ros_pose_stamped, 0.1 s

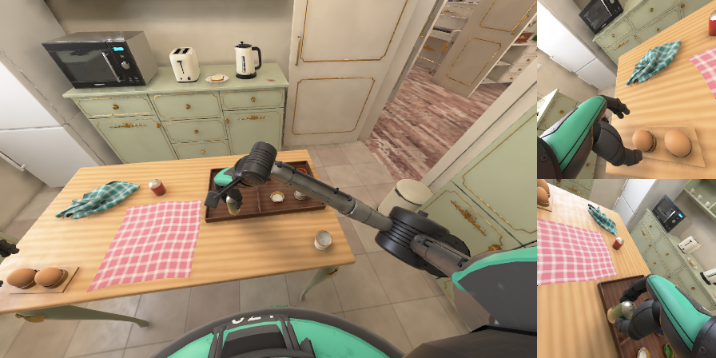R 403 51 145, -1 0 -100, 75 66 0, 27, tips 15 23 124, 24 64 125, 7 66 125, -10 42 57, -22 41 51. L 321 625 88, 0 -1 -100, -93 -37 0, 69, tips 15 -5 125, 24 -88 126, 6 -89 126, -10 -40 66, -21 -39 60. Base. Head -8 46. Camera 90 -11 565, 67 -10 -74, -14 -99 0
right_pose: {position: {x: 0.4031, y: 0.0514, z: 0.1447}, orientation: {x: -0.412, y: -0.911, z: -0.001, w: 0.004}}
right_gripper: {position: 0.0272}
right_thumb: {thumb_x: 0.0151, thumb_y: 0.0227, thumb_z: 0.1243}
right_index: {index_x: 0.0235, index_y: 0.0636, index_z: 0.1253}
right_middle: {middle_x: 0.0066, middle_y: 0.0662, middle_z: 0.1254}
right_ring: {ring_x: -0.0103, ring_y: 0.0417, ring_z: 0.0568}
right_little: {little_x: -0.0217, little_y: 0.0411, little_z: 0.0515}
left_pose: {position: {x: 0.3210, y: 0.6248, z: 0.0876}, orientation: {x: 0.828, y: -0.561, z: 0.003, w: 0.004}}
left_gripper: {position: 0.0686}
left_thumb: {thumb_x: 0.0152, thumb_y: -0.0050, thumb_z: 0.1245}
left_index: {index_x: 0.0240, index_y: -0.0885, index_z: 0.1258}
left_middle: {middle_x: 0.0060, middle_y: -0.0889, middle_z: 0.1256}
left_ring: {ring_x: -0.0101, ring_y: -0.0402, ring_z: 0.0659}
left_little: {little_x: -0.0213, little_y: -0.0387, little_z: 0.0598}
base: {forward: 0.0000, left: 0.0000, turn_left: 0.000}
head: {pan: -0.140, tilt: 0.804}

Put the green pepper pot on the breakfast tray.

right_pose: {position: {x: 0.4456, y: 0.0102, z: 0.1443}, orientation: {x: -0.443, y: -0.897, z: 0.000, w: 0.004}}
right_gripper: {position: 0.0125}
right_thumb: {thumb_x: 0.0162, thumb_y: 0.0334, thumb_z: 0.1221}
right_index: {index_x: 0.0226, index_y: 0.0581, index_z: 0.1240}
right_middle: {middle_x: 0.0065, middle_y: 0.0611, middle_z: 0.1238}
right_ring: {ring_x: -0.0106, ring_y: 0.0419, ring_z: 0.0567}
right_little: {little_x: -0.0215, little_y: 0.0416, little_z: 0.0509}
left_pose: {position: {x: 0.3209, y: 0.6249, z: 0.0877}, orientation: {x: 0.828, y: -0.561, z: 0.003, w: 0.004}}
left_gripper: {position: 0.0687}
left_thumb: {thumb_x: 0.0152, thumb_y: -0.0051, thumb_z: 0.1245}
left_index: {index_x: 0.0240, index_y: -0.0886, index_z: 0.1258}
left_middle: {middle_x: 0.0059, middle_y: -0.0891, middle_z: 0.1256}
left_ring: {ring_x: -0.0102, ring_y: -0.0403, ring_z: 0.0656}
left_little: {little_x: -0.0209, little_y: -0.0387, little_z: 0.0599}
